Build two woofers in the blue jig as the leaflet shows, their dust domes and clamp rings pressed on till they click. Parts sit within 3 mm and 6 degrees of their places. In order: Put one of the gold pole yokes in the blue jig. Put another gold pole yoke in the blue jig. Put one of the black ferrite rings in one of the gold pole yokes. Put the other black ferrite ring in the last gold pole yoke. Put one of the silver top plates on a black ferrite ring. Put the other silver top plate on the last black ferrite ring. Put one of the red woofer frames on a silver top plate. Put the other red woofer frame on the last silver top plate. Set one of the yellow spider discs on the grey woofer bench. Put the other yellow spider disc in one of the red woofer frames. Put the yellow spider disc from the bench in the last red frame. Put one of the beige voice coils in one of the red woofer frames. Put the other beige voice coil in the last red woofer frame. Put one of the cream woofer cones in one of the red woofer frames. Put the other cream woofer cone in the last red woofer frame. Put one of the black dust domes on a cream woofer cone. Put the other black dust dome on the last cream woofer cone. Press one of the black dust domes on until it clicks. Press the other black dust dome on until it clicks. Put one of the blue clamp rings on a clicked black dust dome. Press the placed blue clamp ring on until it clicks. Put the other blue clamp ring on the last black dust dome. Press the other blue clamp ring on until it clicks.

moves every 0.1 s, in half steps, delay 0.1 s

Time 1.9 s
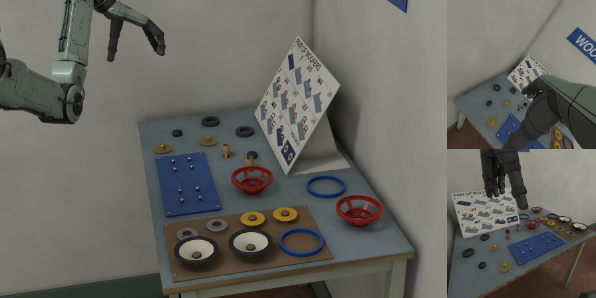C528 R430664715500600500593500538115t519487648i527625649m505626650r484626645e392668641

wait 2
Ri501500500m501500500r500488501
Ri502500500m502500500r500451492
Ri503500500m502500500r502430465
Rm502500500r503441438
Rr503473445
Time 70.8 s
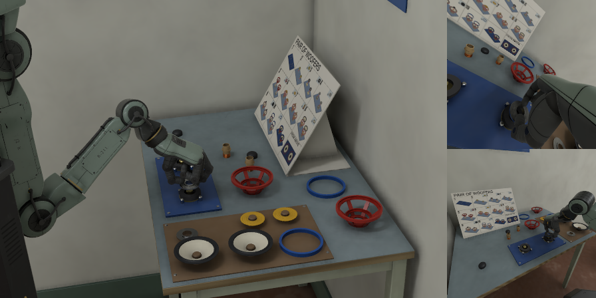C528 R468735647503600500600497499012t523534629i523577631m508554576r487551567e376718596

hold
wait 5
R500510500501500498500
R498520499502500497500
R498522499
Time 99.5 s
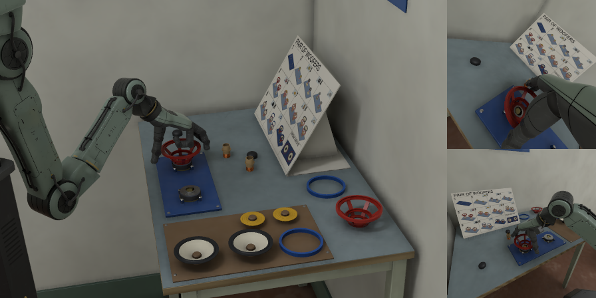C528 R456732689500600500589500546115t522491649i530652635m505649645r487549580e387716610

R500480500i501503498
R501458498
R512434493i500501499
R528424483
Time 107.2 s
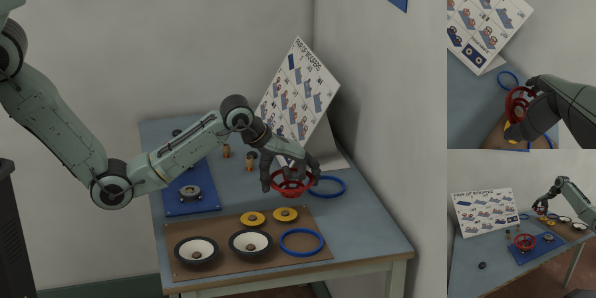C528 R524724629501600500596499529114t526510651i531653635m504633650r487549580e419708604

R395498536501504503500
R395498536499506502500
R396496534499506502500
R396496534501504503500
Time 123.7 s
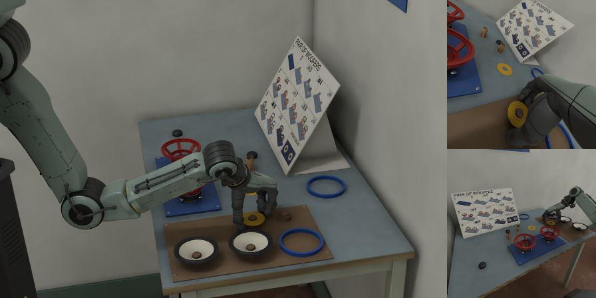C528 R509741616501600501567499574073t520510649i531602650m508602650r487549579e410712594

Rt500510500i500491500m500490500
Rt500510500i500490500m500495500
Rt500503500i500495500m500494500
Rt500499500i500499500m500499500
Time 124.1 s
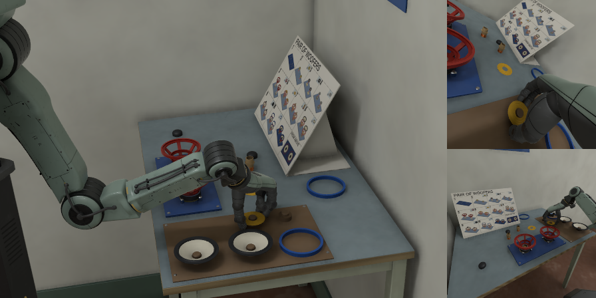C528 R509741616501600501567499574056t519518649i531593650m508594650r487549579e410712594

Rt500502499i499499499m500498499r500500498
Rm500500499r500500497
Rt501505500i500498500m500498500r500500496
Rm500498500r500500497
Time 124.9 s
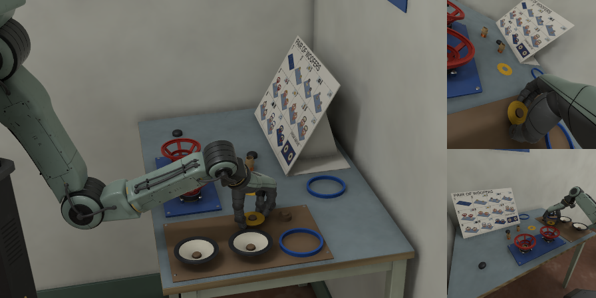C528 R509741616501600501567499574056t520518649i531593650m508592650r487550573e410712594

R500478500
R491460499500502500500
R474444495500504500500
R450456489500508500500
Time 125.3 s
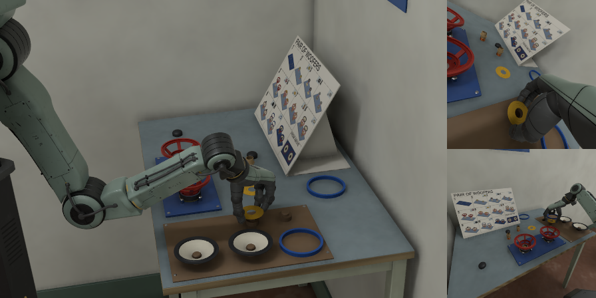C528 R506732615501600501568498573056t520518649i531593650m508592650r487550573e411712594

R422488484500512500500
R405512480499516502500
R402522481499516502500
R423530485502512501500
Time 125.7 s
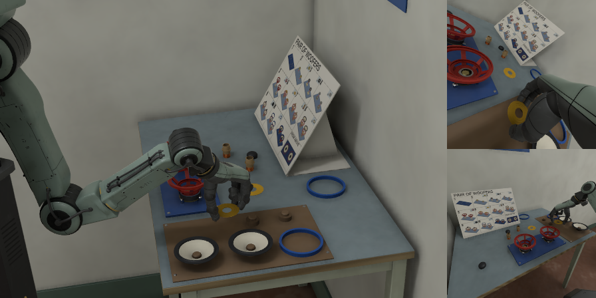C528 R487732612502600500576498565056t520518649i531593650m508592650r487550573e392716594

R458542491
R486544496499502502500
R498530499
R500516500
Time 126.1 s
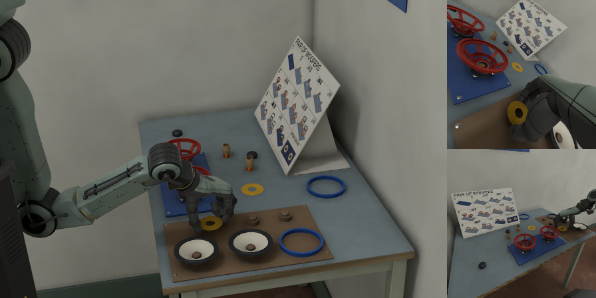C528 R482741611501600501577498563056t520518649i531593650m508592650r487550573e382717595

hold
hold
hold
hold
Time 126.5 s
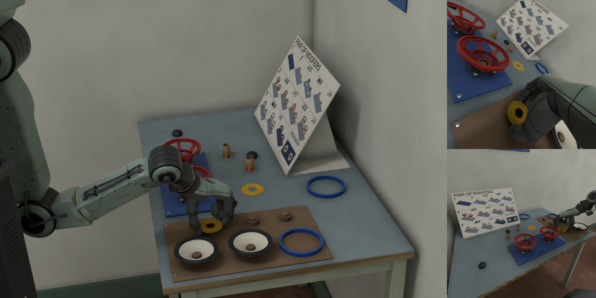C528 R482741610501600500577499563056t520518649i531593650m508592650r487550573e382717595

hold
Rt500502500i500499500m500499500
Rt500499500i500499500m500499500
Ri500501500m500501500
Rt500499500m500501500
Rt500499500i500502500m500502500
Rt500498500i500502500m500502500
Rt500494500i500505500m500505500
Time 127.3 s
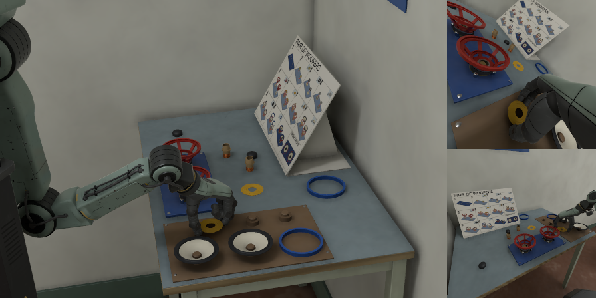C528 R482741610501600500577499563059t520517649i531596650m508595650r487550573e382717595

Rt500491500i500505500m500506500r500499503
Rt500492500r500499505
Rt500494500r500499505
hold
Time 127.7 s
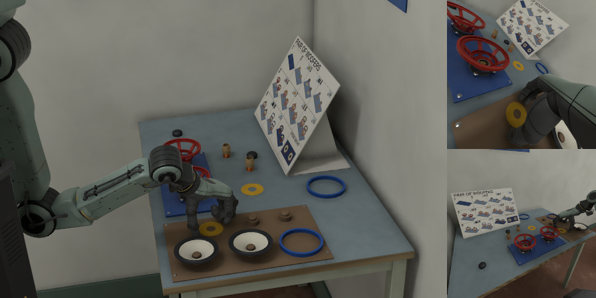C528 R482741610501600500577499563073t520508649i531600650m508600650r487549579e382717595

Ri499500500r500500502
Rt500500499
hold
Rt500502500
R500490500t500503501
R500472500
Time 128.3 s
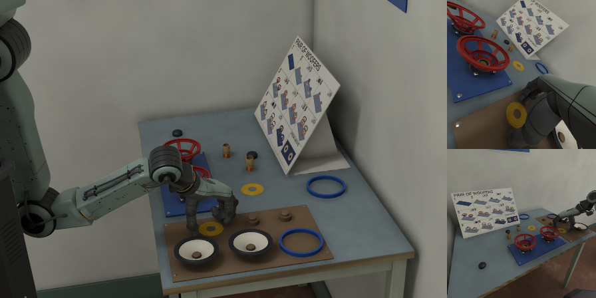C528 R482740610501600501577499563071t520510649i530600650m508600650r487549580e382717595

R500462500t500502500
R500462500
R500472500
hold
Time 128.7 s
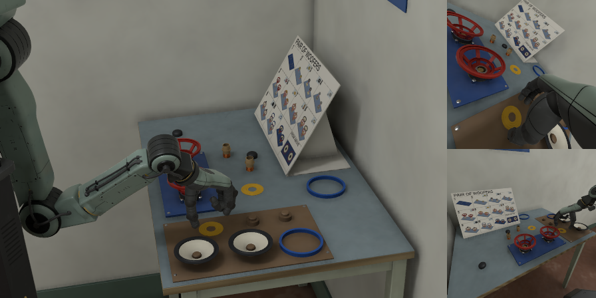C528 R482732610502600501577498563070t520512649i530600650m508600650r487549580e386717595

hold
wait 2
Ri500502500m500499499
Rt500494501i498508501m499486495
Rt500486501i494516501m498464477
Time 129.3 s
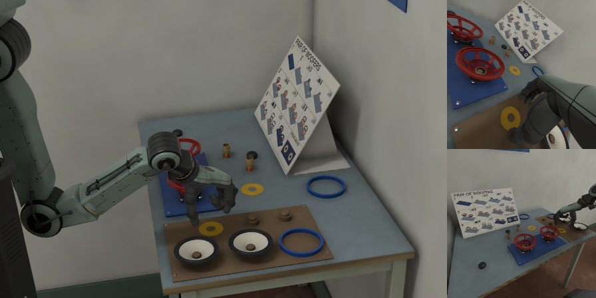C528 R482733610501600501577498563072t520508649i529606651m507591647r487549580e386717595

Rt500479499i493517499m499458456
Rt500482498i493515497m501470452
Ri495509497
Rm501496488
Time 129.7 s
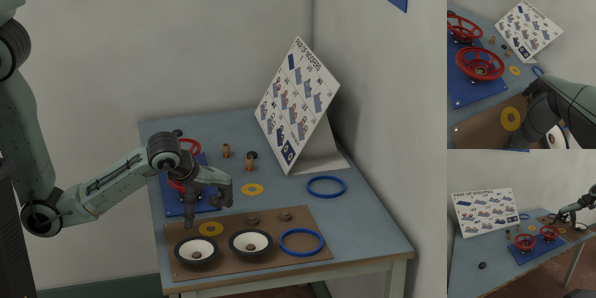C528 R482733610501600501577498563082t520487648i521624649m508553595r487549580e386717595

Rm500499493
Rm500500495
Rt500501500i499493501
R503500502500506500500t500504501i499489502
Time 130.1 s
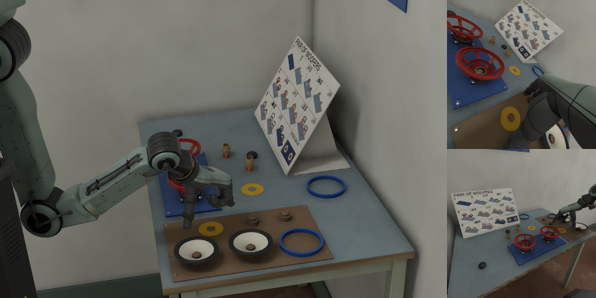C528 R482733610501600501577498563081t520487648i520623649m508552590r487549580e386717595

R509500504500512500500t500507501i500488501
R517502507501518498500t500510501i500489501
R521502509501524498500t500511500i500490500
R516506508501520498500t500511500i500490498
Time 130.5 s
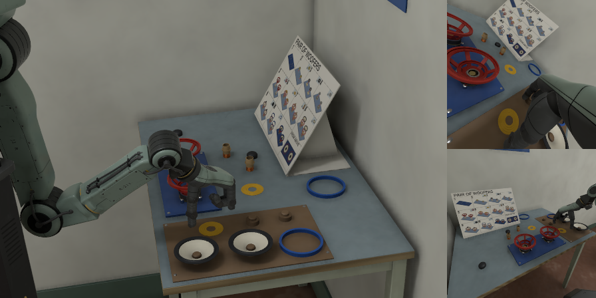C528 R485733612502600501585498552063t520498649i520608650m508552590r487549580e386717595

R511508505501512498500t500510500i500489492
R504510501501506498500t500509499i501490487
R503512499t500510494i502491483
R500508500t500511486i502491488
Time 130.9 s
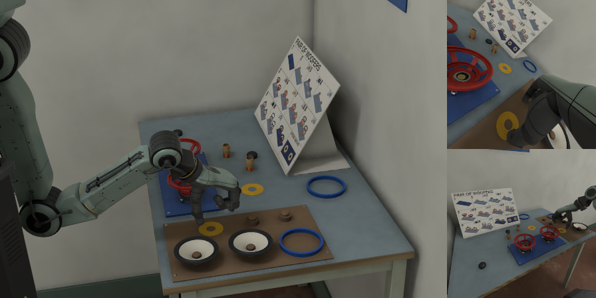C528 R487735612503600501588497547042t520511647i521592636m508552590r487549580e384717596

Rt502511481i502491494
Rt502509486i502490499
R500500500t501508493i501490500
Rt500509498i500495500
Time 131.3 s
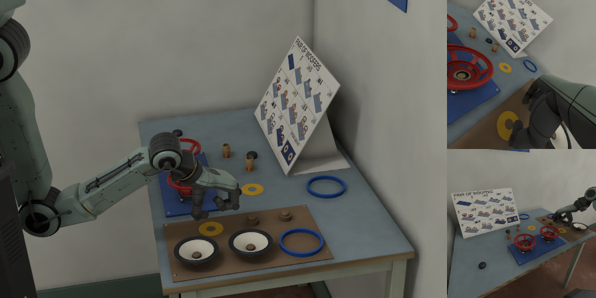C528 R487736612503600501588497547023t522525629i523580630m508552590r487549580e384717596

Rt500508500i500496500
Rt500506500
Rt500502500
Rt500502500
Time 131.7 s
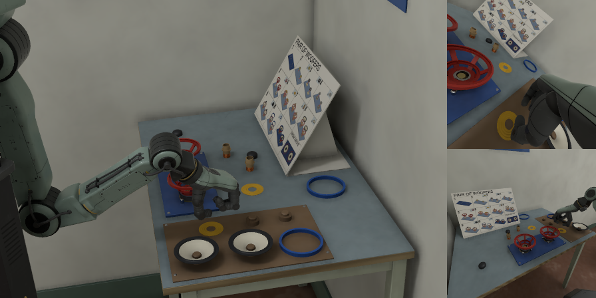C528 R487736612503600501588497547012t522533629i523576631m508552590r487549580e384717596

Rt500503500
R500502500t501500500i500499500
R500514500500504500500t501500500i500499500
R500530500499506502500
R500540500500506500500t500502499i500498499m500500498r500500498
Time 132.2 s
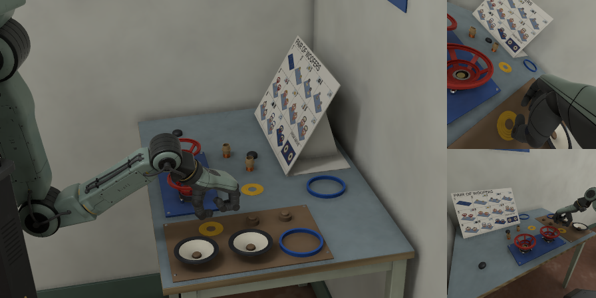C528 R487739612502600501589497545011t523534629i523576631m508552590r487549580e382717596

R502542501500506500500t500502500i500501500m500501500r500499500
R502532501i500501500m500500501
R500520500m500500501r500500501
R500512500
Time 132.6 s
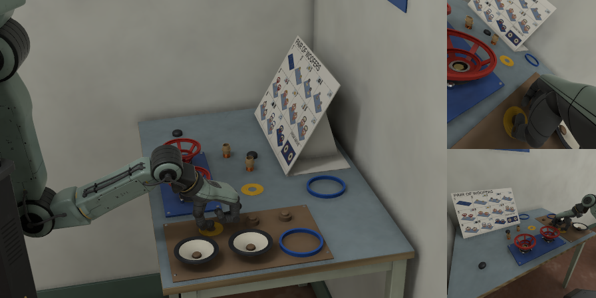C528 R487746612502600501590498543010t523536629i524576630m508552590r487548579e379718596

R500504500
hold
Rt499500500
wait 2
Rt500502500i500498500
Rt500504500i500495500
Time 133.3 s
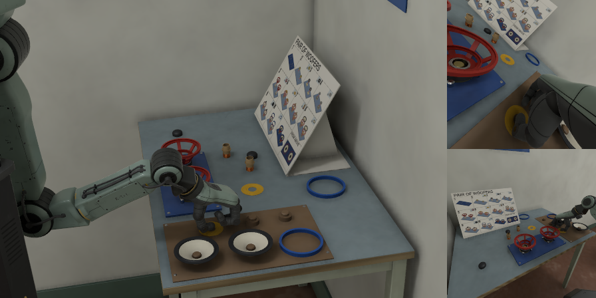C528 R487746612502600501590497543009t522536628i524576630m508552590r487548580e379718596

hold
Ri500496500
Rt500498500
Rt500499499m500500499r500500499
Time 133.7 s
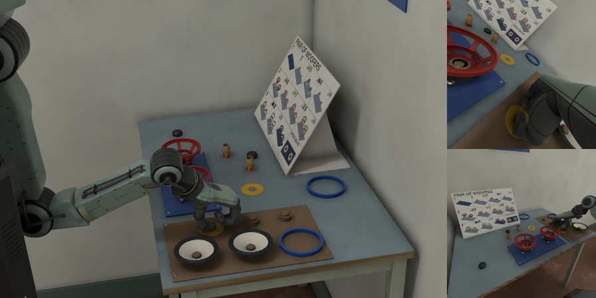C528 R487746612502600501590497543004t522539629i524572630m508552590r487548580e379718596

Rt500500499i500498499m500500496r500500496
Rt500503499i500497499
Rm500500496r500500496
Rm500500496r500500497
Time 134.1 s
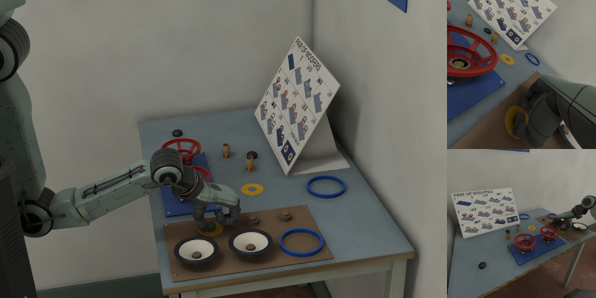C528 R487746612502600501590497543004t522538628i524571630m508552585r487548576e379718596

Rm500500496r500501497
R500498500m500500497r500501497
R500492500m500501497r500501498
R500478500
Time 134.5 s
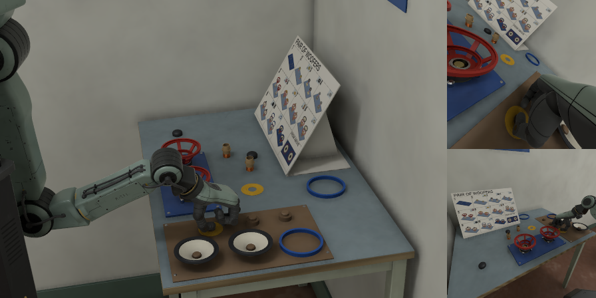C528 R487745612502600501590498543005t522538628i524571631m508553580r487550572e379718596

R500456500
R498440506
R493430517501498498500
R486434532503490495500
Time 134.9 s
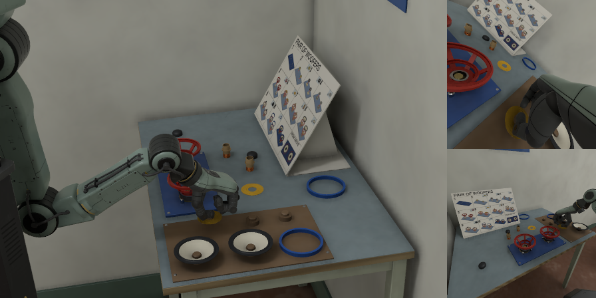C528 R486733614503600501590496543005t522538628i524571631m508553580r487550572e383717596

R479454546507480493500
R475474560511472491500
R472482568513470487500
R470482571513470487500
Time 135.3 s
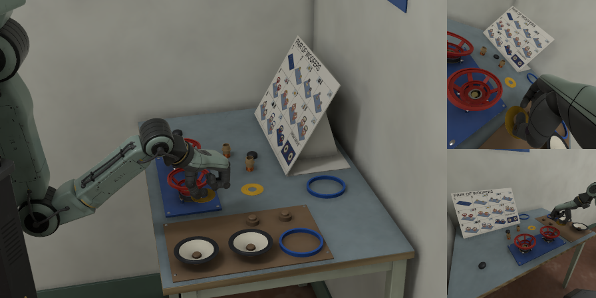C528 R481726627510599509580486559005t522538628i524571631m508553580r487550572e381718596

R469482573513470487500
R469482573513470487500
R470482574513470487500
R472488568512472489500
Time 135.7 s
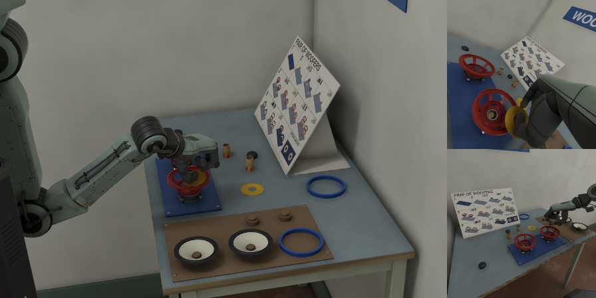C528 R474721646517596522560472575005t522538628i524571631m508553580r487550572e377718596

R478502555508478491500
R485518538507486493500
R492534519505492496500
R497540505
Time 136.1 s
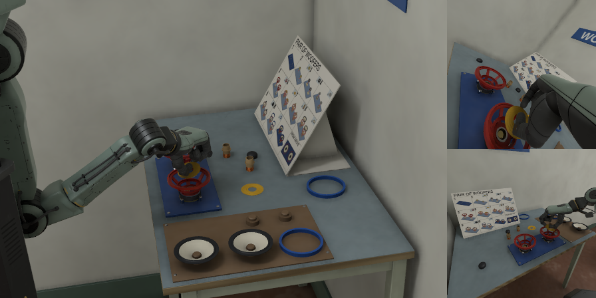C528 R471726653519594527552467579005t522538628i524571631m508553580r487550572e373718595

R500532500502500501500
R500518500
R500506500
hold
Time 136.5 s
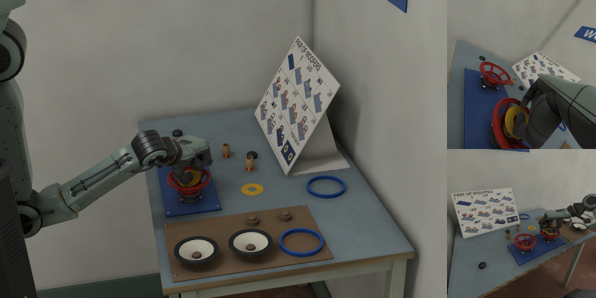C528 R471729653518594528552467579005t522538628i524571631m508553580r487550572e371717595

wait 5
R498510499503500499500
R499518497
R498516496
R498508496501500498500
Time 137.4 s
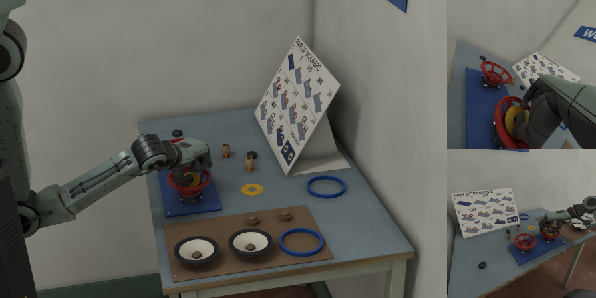C528 R471732652519594529552466578005t522538628i524571631m508553580r487550572e369717594

hold
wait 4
Rt500501499i500498499
Rt500501500i500499500
Rt500499500i500501500
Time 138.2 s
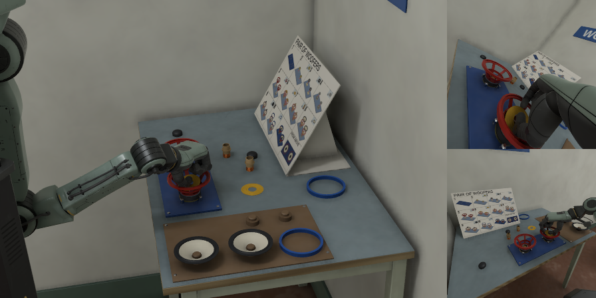C528 R471732652519594529552465578005t522538628i524571631m508553580r487550572e368717594

hold
Rt500498500i500502500
Ri499503500m500499504r500499503
Rt500500501m500499506r500499506
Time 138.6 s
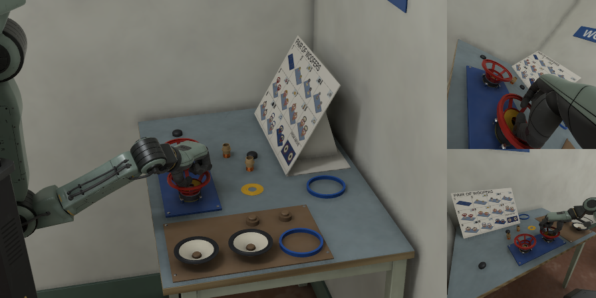C528 R471732652519594529552465578007t522537628i524573631m508553581r487549572e368717594

Rt500501500i500502500m500499506
Rm500500503
Rm500500503r500500502
Rm500500503
Rr500500502
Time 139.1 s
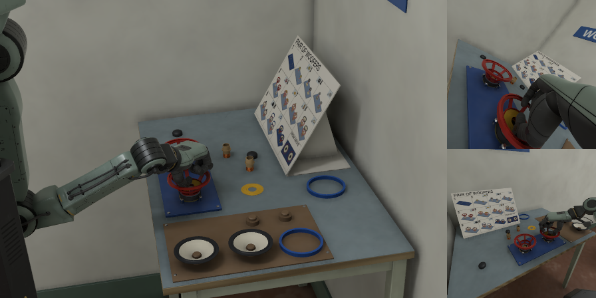C528 R471732652519594529552465578007t522538628i524575631m508552588r487549579e368717594

hold
R498488499t500499501i499501500
R498468499
R509448501499500502500t500499500i500501500
R523432505498502503500m500500501
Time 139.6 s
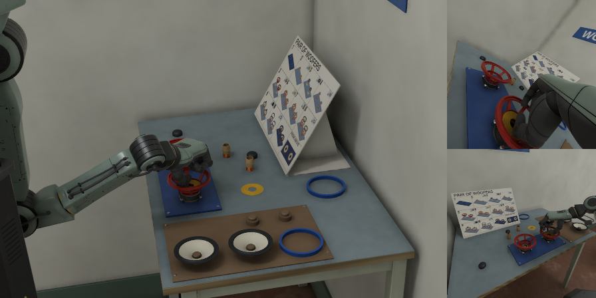C528 R471728652519594529552465578008t522537629i523576631m508552589r487549580e372717595

R547450512494506506500
R577492517486510510500
R596524522481512514500
R600534523481514514500
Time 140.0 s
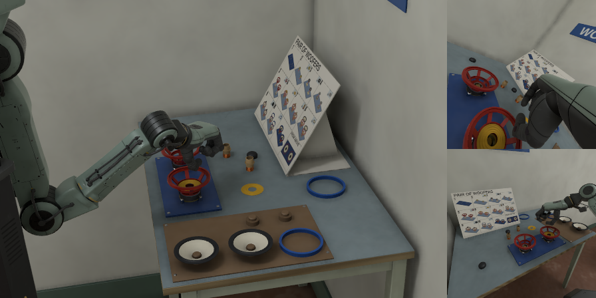C528 R486722655513597519559477577008t522537629i524576631m508552590r487549580e392716600

R601536521482514512500
R601536521482514512500
R592540520485512512500
R573544517488510507500
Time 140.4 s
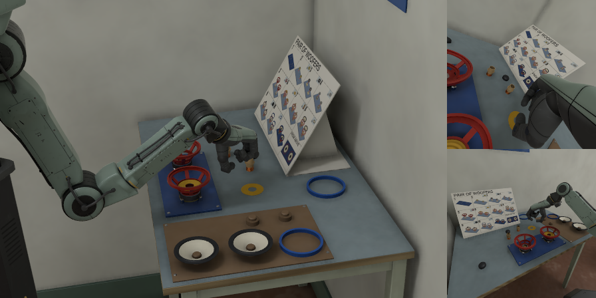C528 R505729659505600507568492573008t522537628i524577631m508552590r487549580e413710607

R548550510491508503500
R521556504
R503550499
R496536499
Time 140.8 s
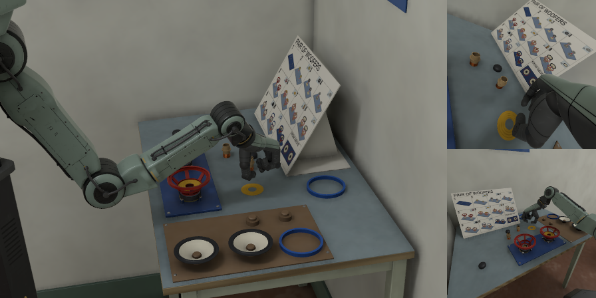C528 R514742660501600501571498571008t522537628i524577631m508552590r487549580e417708609

R497518501
hold
hold
hold
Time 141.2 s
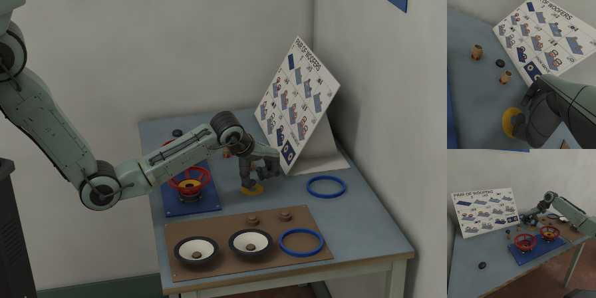C528 R514744660502600501571497571008t522537628i524577631m508552590r487549580e416709609

hold
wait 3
R501506498500504500500
R503512499500510500500
R502516501
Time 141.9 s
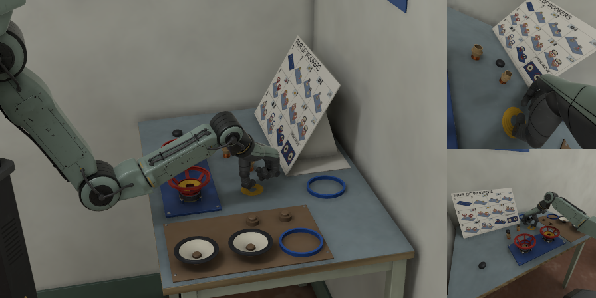C528 R514745660502600501572497569008t522537628i524577631m508552590r487549580e415709609

R500516500
R498510499
hold
hold
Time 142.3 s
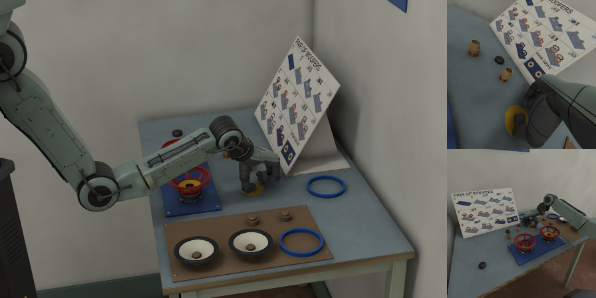C528 R514747660502600502574497567009t522537628i524577631m508552590r487549580e414710609

R500502500
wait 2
Rt500503500i500497500
Rt500504500i500495500
hold
Ri500495500
Rt500498500i500499500
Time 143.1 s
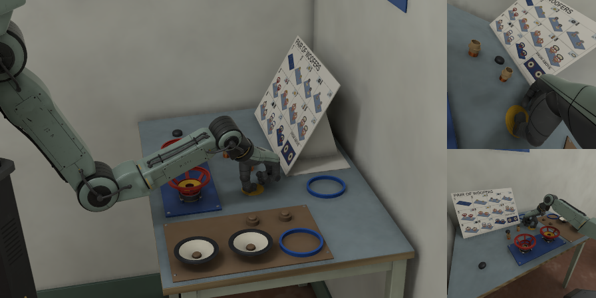C528 R514747660502600502574497567004t522540629i524573631m508552590r487549580e414710609

Rt501500499i501498499m500500497r500500497
Rm500499496r500500496
Rt500502499i500497499
Rm500500496r500500497
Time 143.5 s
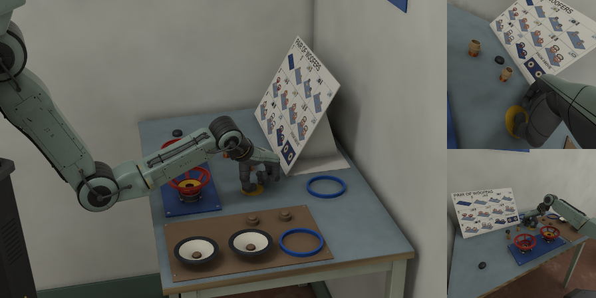C528 R514747660502600501574497567004t523539628i525572630m508552587r487549576e414710609

Rm500500496r500500497
Rr500500497
R501496498m500501497r500501497
R501488498
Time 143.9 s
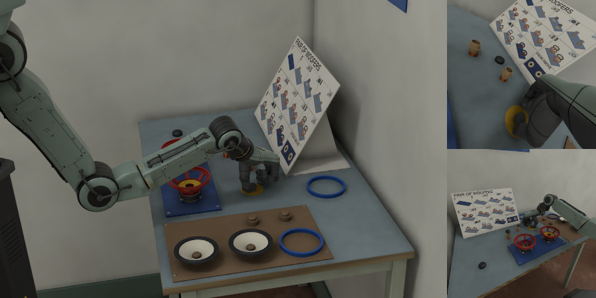C528 R514747660502600501574497567004t522539628i524572630m508551582r487549573e414710609

R500472500
R500450500r500500501
R490434508501500498500m500500501
R471426519504500498500
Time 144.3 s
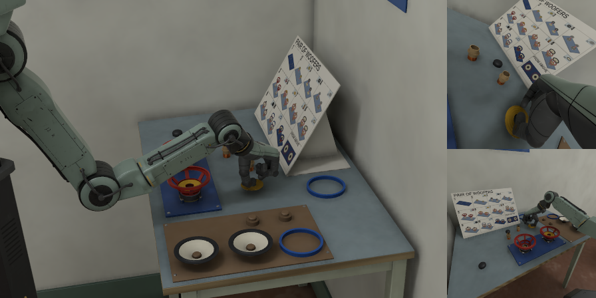C528 R514737661503600502574496567005t522539628i524572630m508553581r487550572e416709609

R446436534506498494500
R428460548508498491500
R416478555511498491500
R413482555511498491500
